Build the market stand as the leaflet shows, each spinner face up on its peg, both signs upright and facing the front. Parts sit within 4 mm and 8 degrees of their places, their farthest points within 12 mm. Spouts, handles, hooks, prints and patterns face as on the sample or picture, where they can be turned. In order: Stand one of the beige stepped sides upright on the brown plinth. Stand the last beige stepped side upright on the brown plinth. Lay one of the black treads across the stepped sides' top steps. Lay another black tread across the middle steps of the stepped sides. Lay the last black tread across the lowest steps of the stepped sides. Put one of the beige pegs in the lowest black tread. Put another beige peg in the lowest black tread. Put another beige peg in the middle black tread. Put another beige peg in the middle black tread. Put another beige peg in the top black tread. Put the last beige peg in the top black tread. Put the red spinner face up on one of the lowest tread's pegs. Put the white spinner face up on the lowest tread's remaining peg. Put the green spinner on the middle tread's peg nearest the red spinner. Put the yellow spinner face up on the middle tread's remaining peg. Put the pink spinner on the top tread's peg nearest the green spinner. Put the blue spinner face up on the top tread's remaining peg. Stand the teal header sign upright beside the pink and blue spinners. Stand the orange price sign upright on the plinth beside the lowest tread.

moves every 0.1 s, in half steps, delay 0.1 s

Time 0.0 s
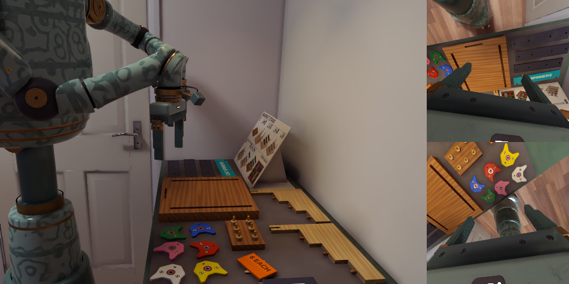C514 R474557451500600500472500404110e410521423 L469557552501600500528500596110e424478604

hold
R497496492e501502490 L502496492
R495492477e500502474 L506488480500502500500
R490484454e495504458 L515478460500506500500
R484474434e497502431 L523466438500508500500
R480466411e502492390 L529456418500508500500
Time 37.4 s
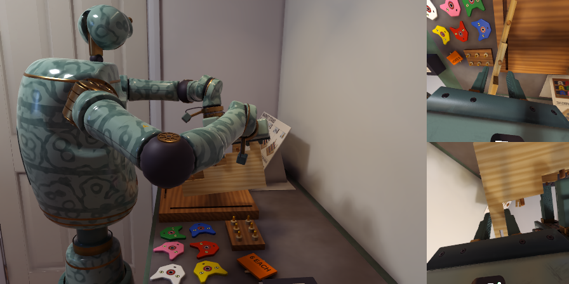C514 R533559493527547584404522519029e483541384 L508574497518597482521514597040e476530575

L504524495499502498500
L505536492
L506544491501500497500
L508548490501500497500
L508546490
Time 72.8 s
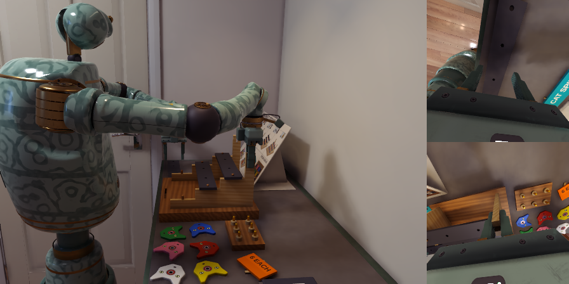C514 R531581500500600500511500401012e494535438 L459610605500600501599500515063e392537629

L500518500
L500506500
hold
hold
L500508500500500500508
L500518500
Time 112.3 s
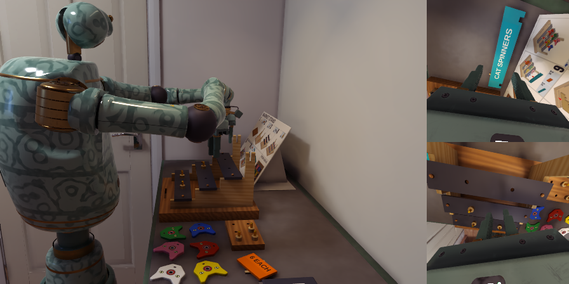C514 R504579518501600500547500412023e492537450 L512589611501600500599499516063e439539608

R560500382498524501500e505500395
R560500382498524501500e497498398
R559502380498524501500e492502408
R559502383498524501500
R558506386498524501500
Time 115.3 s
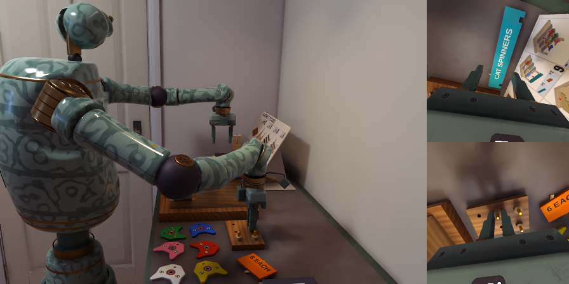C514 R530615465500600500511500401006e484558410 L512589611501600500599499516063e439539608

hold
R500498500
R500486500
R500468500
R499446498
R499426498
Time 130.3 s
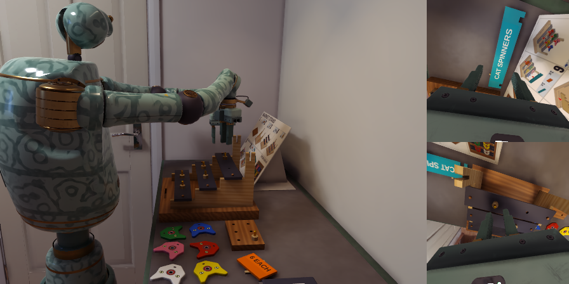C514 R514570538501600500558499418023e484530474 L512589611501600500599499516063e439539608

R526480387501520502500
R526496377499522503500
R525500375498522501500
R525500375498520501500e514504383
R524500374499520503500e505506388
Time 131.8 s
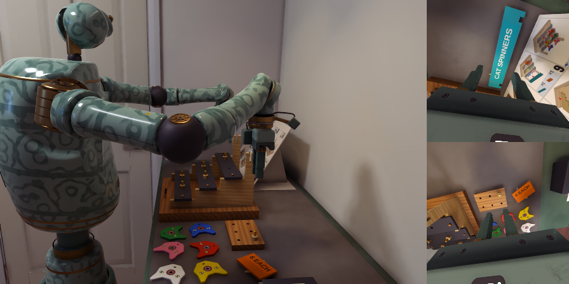C514 R532575455500600500512500401023e486537401 L512589611501600500599499516063e439539608

R499588498
R500588500
R500584500
R498576501
R497558499
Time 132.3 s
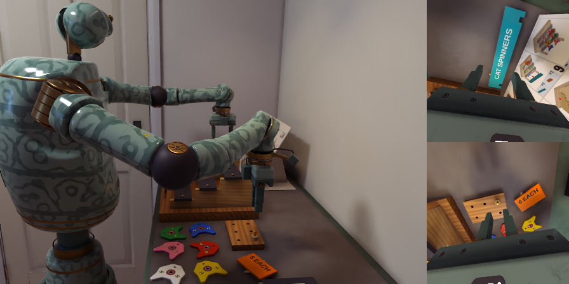C514 R532598454499600500511500401023e483550401 L512589611500600500599499516063e439539608

R497538499
R500518500
hold
hold
R497498499
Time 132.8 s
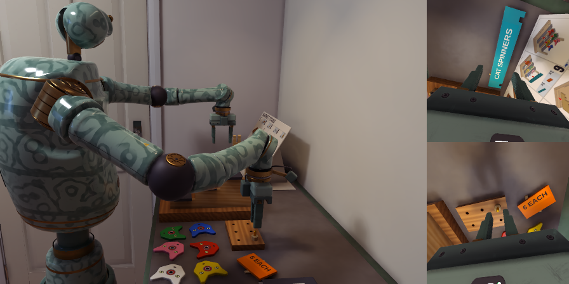C514 R532607454500600500511500401023e482555402 L512589611501600500599499516063e439539608

hold
R499502498
R500508500
R498518501
R497526499
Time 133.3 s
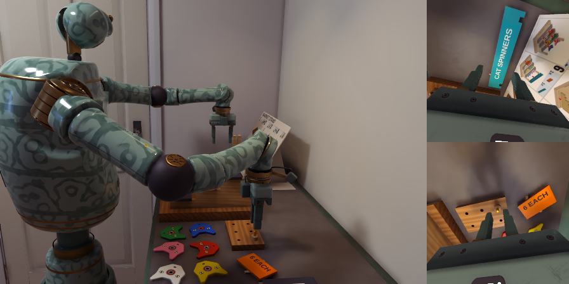C514 R532608454500600500511500401023e481555402 L512589611501600500599499516063e439539608

R497532499
R498528501
R498522501
hold
R499502498
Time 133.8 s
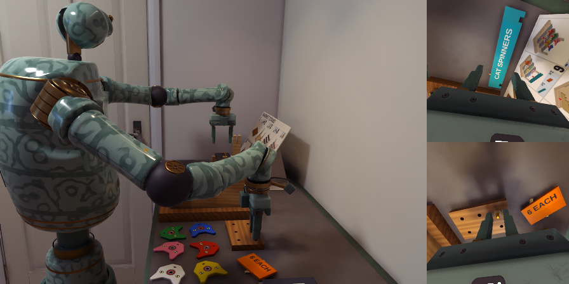C514 R531616454499600500511500401023e480559403 L512589611500600500599499516063e439539608

hold
hold
R500500500500500500477
hold
R498498501
hold
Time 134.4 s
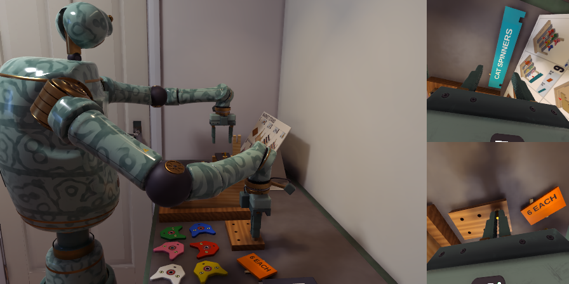C514 R532615454500600500511500401005e480559403 L512589611501600500599499516063e439539608

R500498500
R499486498
R499470498
R499448498
R498430501
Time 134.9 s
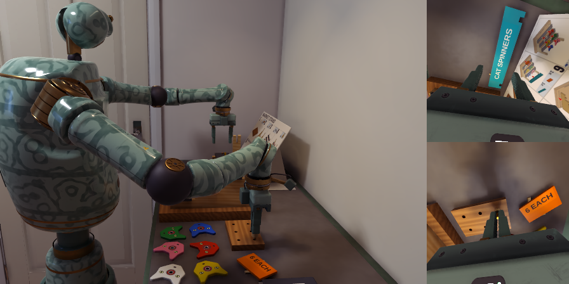C514 R531611454500600500511500401005e481557402 L512589611500600500599499516063e439539608

R498406501
R498388501500500500500
R497382514500496500500e521442503
R491390531500492500500
R482418566500484500500
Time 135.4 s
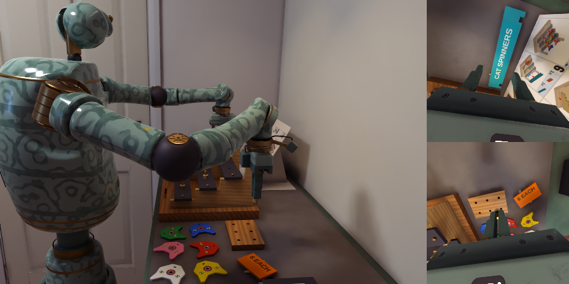C514 R531585456500600500513500401005e485545401 L512589611500600501599499516063e439539608

R474446594500478500500
R467474613500472500500
R466488623501470502500e524498591
R467496625501470502500e520506603
R467496625500470500500e513502603
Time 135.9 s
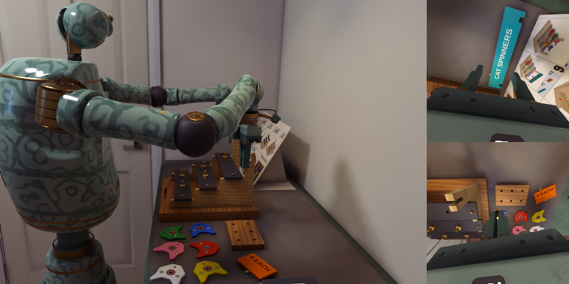C514 R524575483500600500535500406005e492537417 L512589611501600500599499516063e439539608

R466496623501470497500e507500604
R468496617502470499500e498504605
R472512598502476499500
R480528569502484499500
R488534538502490499500
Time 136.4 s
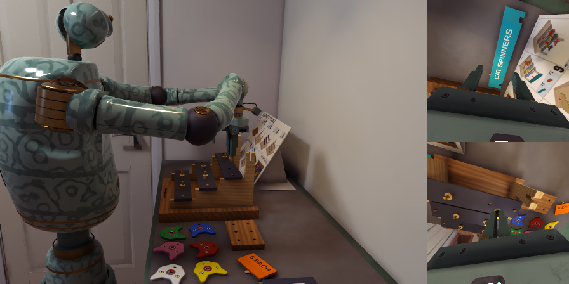C514 R516576513500600499557499418005e493538445 L512589611501600500599499516063e439539608

R497530514
R499518503
R499506498
hold
R499500498
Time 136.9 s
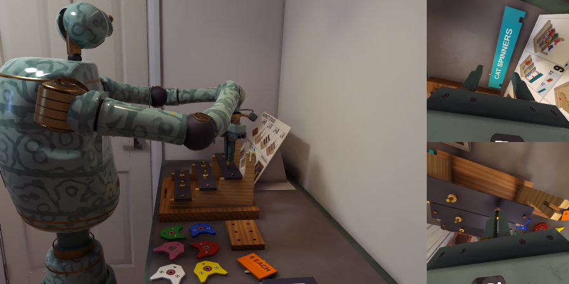C514 R515581516501600500560500420005e492542449 L512589611501600500599499516063e439539608

hold
R499502498
R499504498
R500508500
R500510500
R499514498
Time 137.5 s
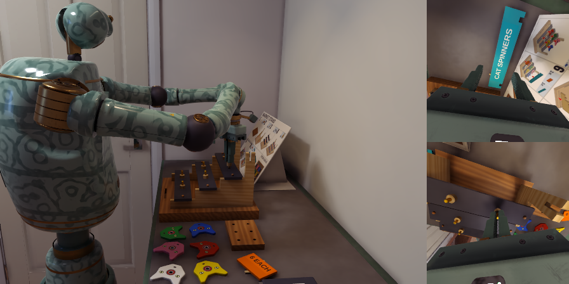C514 R515583516501600500560500420005e491543449 L512589611501600500599499516063e439539608

R499518498
R499524498
R498528497
hold
hold
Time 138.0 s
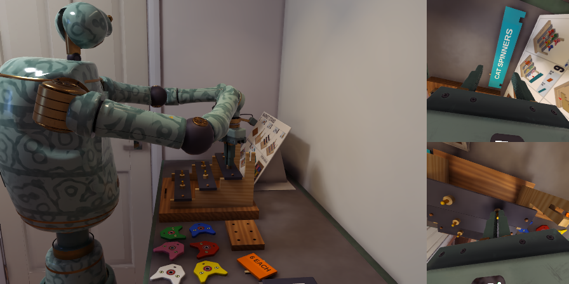C514 R516585516501600501560500420005e491545449 L512589611501600500599499516063e439539608

R499512498
R499502498
R499500498
hold
hold
hold
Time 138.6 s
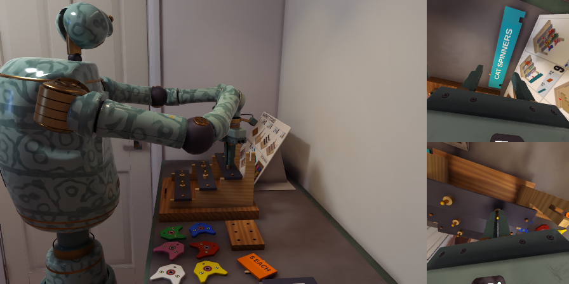C514 R516585516501600500559500420005e491545449 L512589611501600500599499516063e439539608

R499500498498500501518
hold
hold
hold
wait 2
R498486501
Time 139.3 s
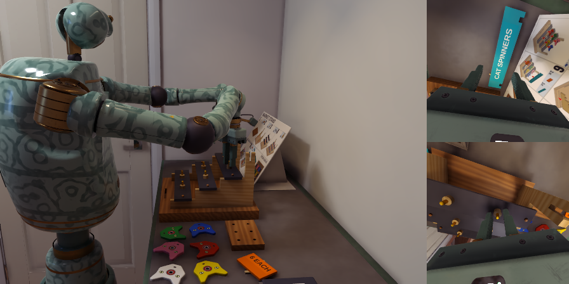C514 R516585516500600499559499420023e491545449 L512589611501600500599499516063e439539608

R497472499
R492456498
R479446497
R449454494e508472483
R422474492e506484475
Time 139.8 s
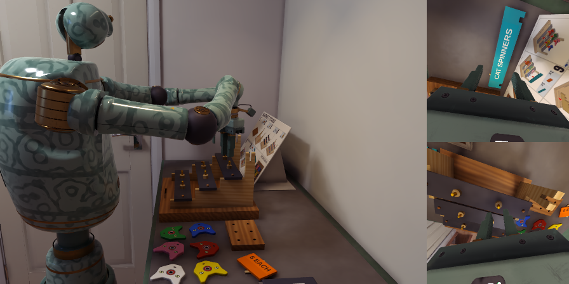C514 R512576515501600500559499420023e492538448 L512589611500600500599499516063e439539608

R419504492e502504477
R434530492501500502500
R457554496
R480560498
R490550499
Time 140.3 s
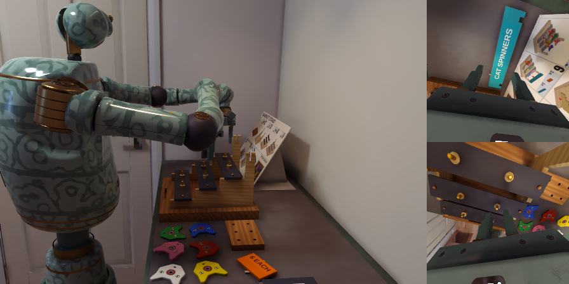C514 R496582514500600500559500420023e493541443 L512589611500600500599499516063e439539608

R494532499
R497516499
hold
hold
hold
R500510500
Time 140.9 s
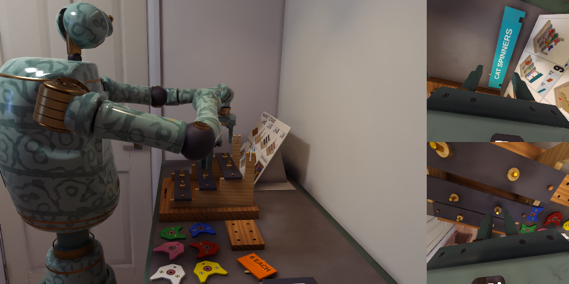C514 R496588514500600500560500420023e491547443 L512589611501600500599499516063e439539608

R499522498
R499528498
R500524500e492524503
R500514500
hold
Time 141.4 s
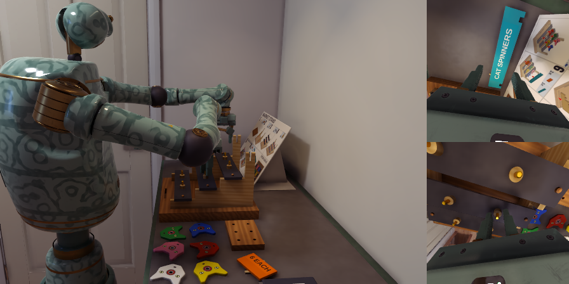C514 R496593514500600500560500420023e490551443 L512589611500600500599499516063e439539608

hold
R497500499499500498477
hold
hold
R499502498
R499510498
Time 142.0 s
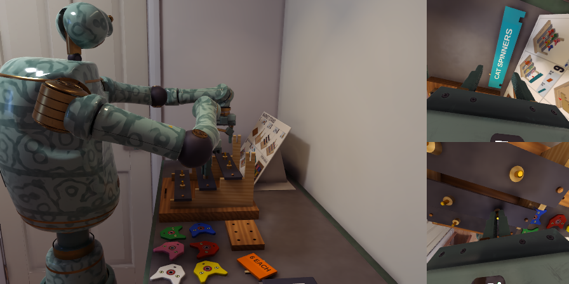C514 R496594514501600500560499420006e490552443 L512589611500600500599499516063e439539608

R501518497
R500528496
R500536496
R500536496
R500534496
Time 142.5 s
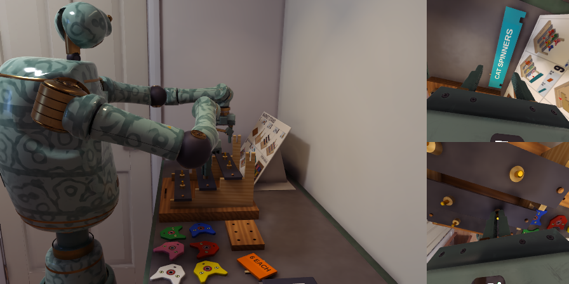C514 R496594514501600501560500420006e490552443 L511589611501600500599499516063e439539608

R500520496
R499506498
R499500498
R499498498
R499496498
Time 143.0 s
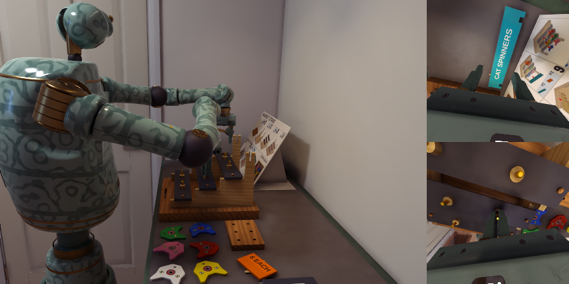C514 R496594514501600500560499420006e490551443 L512589611500600500599499516063e439539608

hold
hold
R499498498500500500518
hold
hold
hold
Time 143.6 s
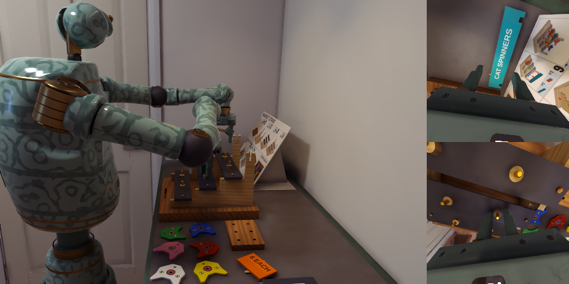C514 R496594514501600500560499420024e490551443 L512589611501600500599499516063e439539608

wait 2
R498486497500500500540
R497472492500502500540e506484494
R499464472500504500540e510478475
R501466445500506500517e510476449
R502476413500508500500e506482416
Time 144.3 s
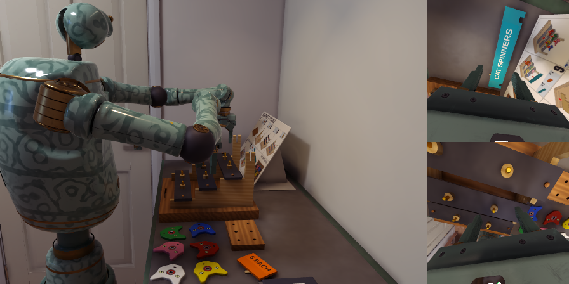C514 R496588510501600500558499419079e491548440 L512589611500600500599499516063e439539608

R501490388498512501500e497492393
R499500375499514503500
R501502374499512503500
R501502374498512501500
R500500372498514501500e453496383
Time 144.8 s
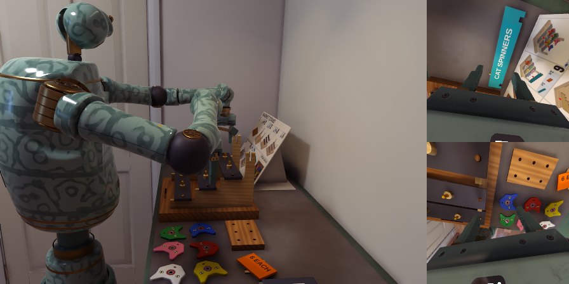C514 R496586480500600500549500413079e489545413 L512589611500600500599499516063e439539608

R498504373498514501500
R500512380498512501500
R501528400498510501500
R501546426498508501500
R500566455498506501500
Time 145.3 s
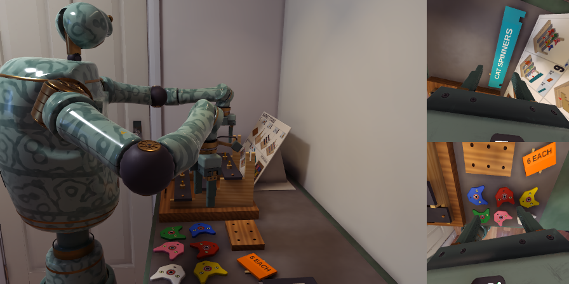C514 R496590451500600500539500408079e474545385 L512589611501600500599499516063e439539608

R499576477
R498580489
R498576497e482542502
R500558500e486536504
R500538500
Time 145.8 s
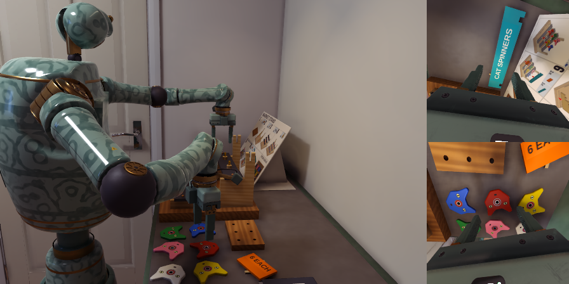C514 R496610446499600500538500407079e466553380 L512589611501600500599499516063e439539608

R498518501
hold
hold
hold
R502508499
R502520499502502499500
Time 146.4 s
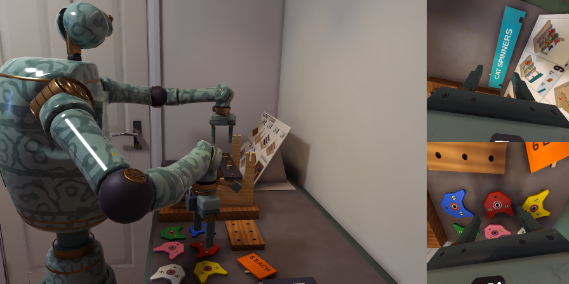C514 R496614446499600500538500407079e465556381 L512589611501600500599499516063e439539608

R500530500
R497532499
R498528501
R500522500
R500512500
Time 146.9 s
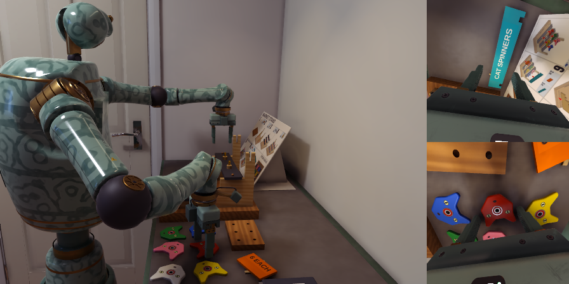C514 R497621446500600500537500407079e464559382 L512589611501600500599499516063e439539608

hold
hold
hold
R499500498499500498460
R499500498499500498460
R498498501500500500460
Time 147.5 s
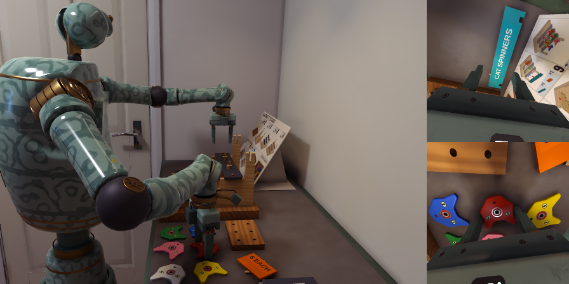C514 R496623446500600500537500407065e464560382 L512589611501600500599499516063e439539608

R498498501500500500490
R500492500500500500490
R500478500500500500490
R500458500
R499440498
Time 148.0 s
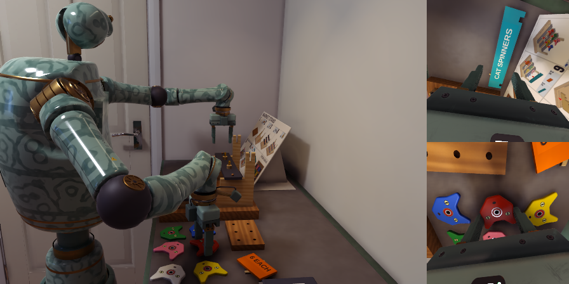C514 R496619446500600500537500407065e464559382 L512589611500600500599499516063e439539608

R499418498
R498398501
R499386506500496500500
R496384512500488500500
R492402529499474503500
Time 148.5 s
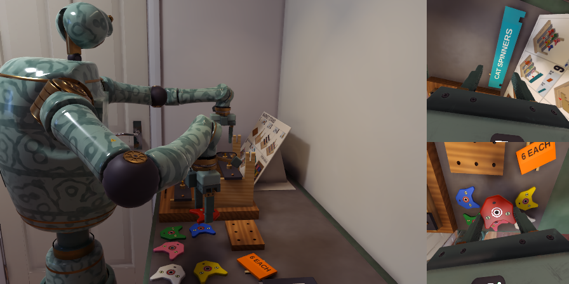C514 R496595447501600500539500408065e468548380 L512589611500600500599499516063e439539608

R487434551499456503500
R485466566498442501500
R482486573500434500500e543518565
R481496576500432500500
R480500577500430500500
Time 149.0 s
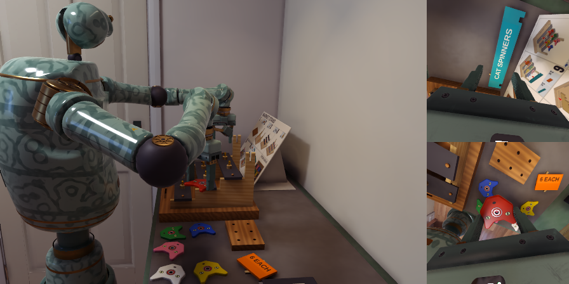C514 R493582462500600500577500436065e479544391 L512589611500600500599499516063e439539608

R480500577500430500500
R481500576500432500500e527524577
R482498577503432501500e525518577
R480498577503432501500e522508576
R480498577500432500500e519498575
